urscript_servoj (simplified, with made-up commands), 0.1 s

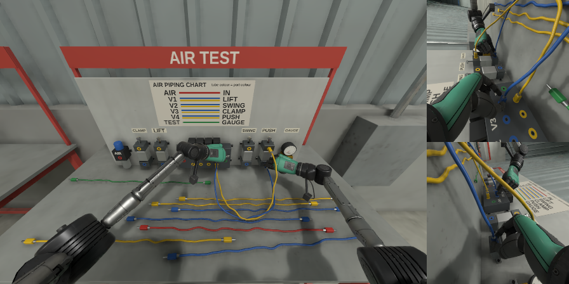R joints 38 27 -7 49 106 -64 -133, 647 -272 908, 75 30 -59, 0 89 46, 0, tips 19 38 123, 17 60 126, 7 45 62, -11 43 56, -22 42 51. L joints 49 15 -45 78 49 -47 -70, 636 -18 961, 72 0 -70, 0 100 -1, 6, tips 16 -33 124, 18 -63 125, 7 -45 63, -10 -43 56, -22 -42 51. Torso joints 317. Base. Head 0 30. Camera 111 1 1394, 84 0 -54, 0 -100 0
right: servoj([0.6586, 0.4664, -0.1296, 0.8565, 1.8559, -1.1111, -2.3216])
right: rq_move(255)
right: set_thumb([0.019, 0.038, 0.123])
right: set_index([0.017, 0.060, 0.126])
right: set_middle([0.007, 0.045, 0.062])
right: set_ring([-0.011, 0.043, 0.056])
right: set_little([-0.022, 0.042, 0.051])
left: servoj([0.8471, 0.2583, -0.7779, 1.3588, 0.8544, -0.8288, -1.2144])
left: rq_move(238)
left: set_thumb([0.016, -0.033, 0.124])
left: set_index([0.018, -0.063, 0.125])
left: set_middle([0.007, -0.045, 0.063])
left: set_ring([-0.010, -0.043, 0.056])
left: set_little([-0.022, -0.042, 0.051])
set_torso([0.317])
set_base([0.000, 0.000, 0.0000])
set_head([-0.0016, 0.5196])

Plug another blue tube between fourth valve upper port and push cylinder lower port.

right: servoj([0.7024, 0.4510, -0.1326, 0.7882, 1.8541, -1.1081, -2.3523])
right: set_thumb([0.019, 0.067, 0.109])
right: set_index([0.022, 0.028, 0.110])
right: set_middle([0.007, 0.046, 0.062])
right: set_ring([-0.010, 0.043, 0.056])
left: servoj([0.8115, 0.2663, -0.7908, 1.3878, 0.8069, -0.7603, -1.2241])
left: rq_move(237)
left: set_thumb([0.017, -0.032, 0.124])
left: set_index([0.018, -0.063, 0.124])
left: set_little([-0.021, -0.042, 0.051])
set_base([0.000, 0.000, -0.0001])
set_head([0.0013, 0.5180])
